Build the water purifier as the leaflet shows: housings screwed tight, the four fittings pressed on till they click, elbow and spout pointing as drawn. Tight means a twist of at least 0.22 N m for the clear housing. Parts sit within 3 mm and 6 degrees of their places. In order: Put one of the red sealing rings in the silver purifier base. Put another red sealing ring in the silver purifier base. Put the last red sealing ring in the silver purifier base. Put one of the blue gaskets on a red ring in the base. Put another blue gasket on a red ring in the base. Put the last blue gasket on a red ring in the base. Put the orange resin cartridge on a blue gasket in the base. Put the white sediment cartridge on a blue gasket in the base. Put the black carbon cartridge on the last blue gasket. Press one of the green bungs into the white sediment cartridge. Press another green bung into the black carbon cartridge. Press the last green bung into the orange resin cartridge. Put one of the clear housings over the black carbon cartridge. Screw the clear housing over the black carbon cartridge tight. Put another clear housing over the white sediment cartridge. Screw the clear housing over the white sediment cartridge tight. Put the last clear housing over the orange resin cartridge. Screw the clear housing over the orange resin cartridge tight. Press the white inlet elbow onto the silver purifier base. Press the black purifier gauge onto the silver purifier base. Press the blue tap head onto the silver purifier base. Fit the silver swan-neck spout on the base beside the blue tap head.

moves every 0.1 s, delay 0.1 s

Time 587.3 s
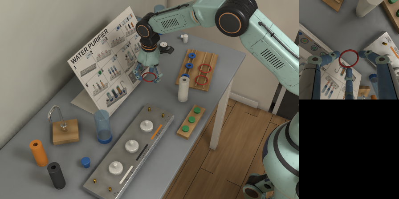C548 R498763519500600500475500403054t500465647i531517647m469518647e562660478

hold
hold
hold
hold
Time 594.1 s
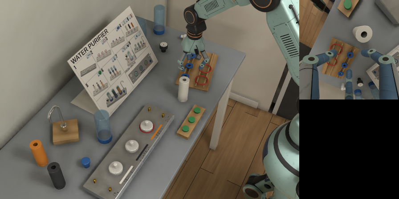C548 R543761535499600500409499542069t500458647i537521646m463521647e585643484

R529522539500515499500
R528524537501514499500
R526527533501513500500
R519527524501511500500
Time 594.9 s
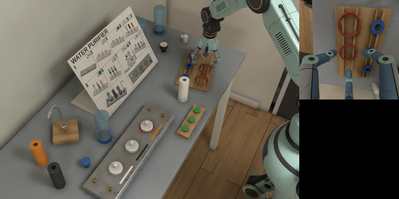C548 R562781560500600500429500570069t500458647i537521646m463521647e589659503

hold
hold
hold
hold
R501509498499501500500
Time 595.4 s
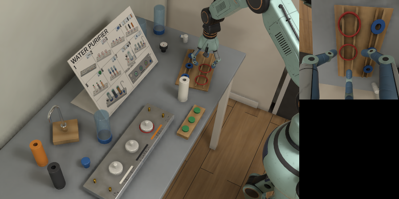C548 R562781560500600501429499570069t500458647i537521646m463521647e589659503

R502518496
R501520497
R500516499
R500509500
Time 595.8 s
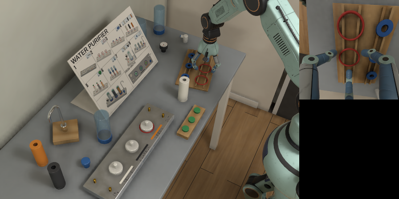C548 R562787559500600500430500571069t500458647i537521646m463521647e588662505

hold
hold
hold
Rt500511500i491495501m505497500
hold
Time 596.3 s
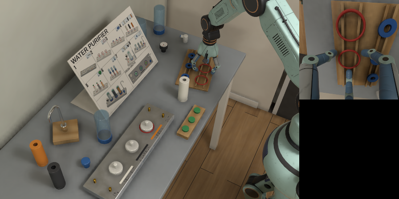C548 R562789559500600500430500571069t500458647i537521646m463521647e588664506

Rt500505500i496498500m505497500
Rt500501499i498499499m502499499
Rm502499499
hold
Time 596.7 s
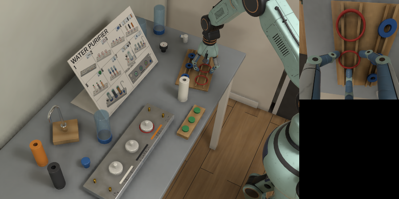C548 R562789559500600500430500571057t500465647i532518647m467519647e588664506

Rt500501500
hold
hold
R499485498500499500500
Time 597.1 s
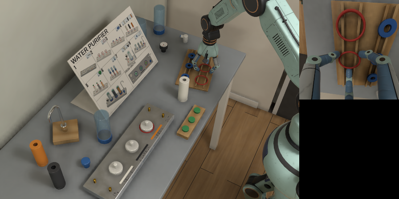C548 R562789559500600500430500571055t500466646i531518646m468519646e588664506

R496470495500497500500
R490462487500494500500t500501500
R484462478500492500500
R478466470500491499500
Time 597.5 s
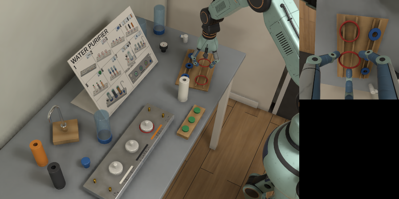C548 R559776554500600500425500566055t500466646i531518646m468519646e589656501

R474470464500490499500
R472474461499489500500
R471477459499489500500
R470480459499489500500
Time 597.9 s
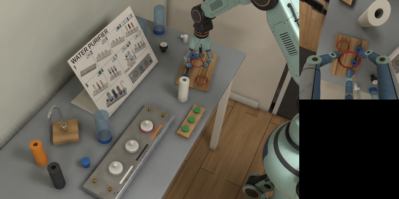C548 R548763538500600500416500554055t500466646i531518646m468519646e587645488

R469482458499489500500
R469485457499488500500
R469487457500487500500
R469489456499487500500
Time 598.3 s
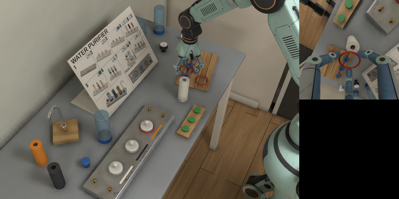C548 R535756520500600500408500538055t500466646i531518646m468519646e584639476

R469490455499487500500
R469493456499488501500
R468495456499488501500
R468497456499487500500i499499500
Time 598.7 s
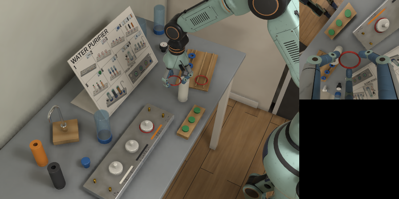C548 R521752500500600500402500520055t500466646i531518646m468519646e580637466

R468499455500487500500
R468502455500487500500
R468504455499487501500
R468506455499487501500
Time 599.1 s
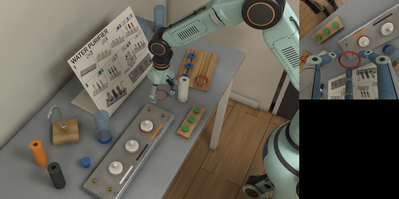C548 R507752480501600501400501500055t500466646i531518647m468519646e573639458

R469508456499488500500
R469510456499488500500
R469511456500488501500
R470513456500488501500
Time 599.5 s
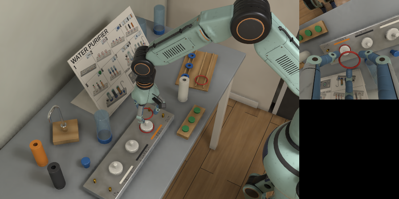C548 R493756461501600500402501481055t500466646i531518647m468519646e565645451

R470514457499488501500
R469514457499489501500
R469514457500490501500
R470517457500490501500
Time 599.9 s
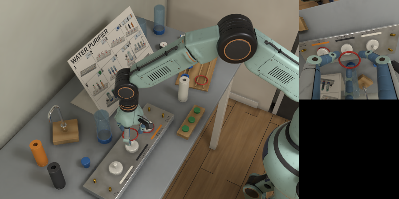C548 R480762442501600500407501464055t500466646i531518647m468519646e555654442

R472520459499490500500
R477526468499492500500
R484530478500494501500
R492529489
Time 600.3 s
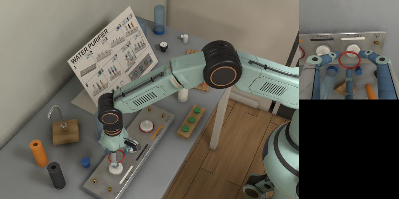C548 R469772426501600500412501452055t500466646i531518647m468519646e546669433

R498523497
R501513500
hold
hold
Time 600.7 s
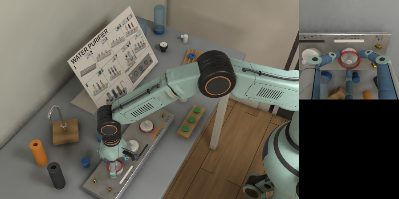C548 R467780424500600500413500451056t500466647i531518647m467519646e543676431

hold
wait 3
R500501500500499500500
R501503500
R501503500
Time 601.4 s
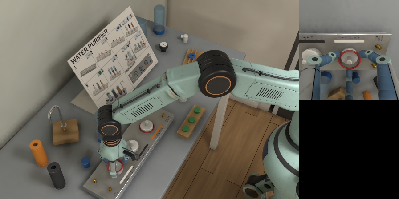C548 R468780424500600500413500450057t500465647i532518647m466519647e543676431

R501503500
R500505500
R500507500
R500507500
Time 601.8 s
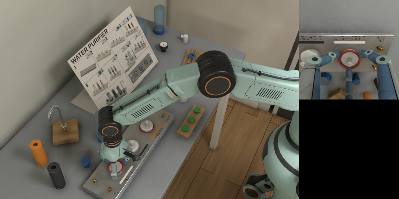C548 R468782424500600500413500450057t500465647i532518647m466519647e543677431

R500506500
R500504500
hold
hold
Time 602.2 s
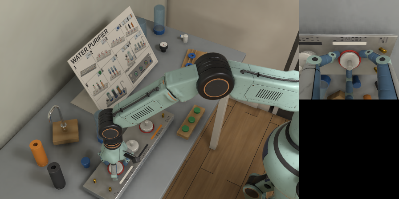C548 R468784424500600500413500450057t500465647i532518647m466519647e542678431

hold
Rt500501500i499500500m501499500
Rt500501500i499500500m501500500
Rt500498500i502501500m498501500
Rt500495500i504502500m496502500
Rt500492500i505503500m495503500
Rt500494500m498502500
